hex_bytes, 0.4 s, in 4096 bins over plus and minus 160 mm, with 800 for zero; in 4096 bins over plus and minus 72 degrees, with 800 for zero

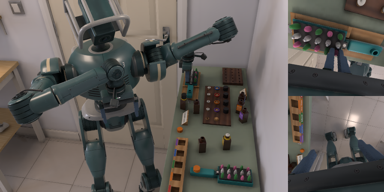R -141 710 799, 0 100 0, -97 0 -23, 110. L 172 901 1293, 1 100 1, -21 1 -98, 10. Base. Camera 952, -5 61 79, 100 7 0

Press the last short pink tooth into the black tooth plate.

8008008008008008000008017FE84F800800800F20800800800
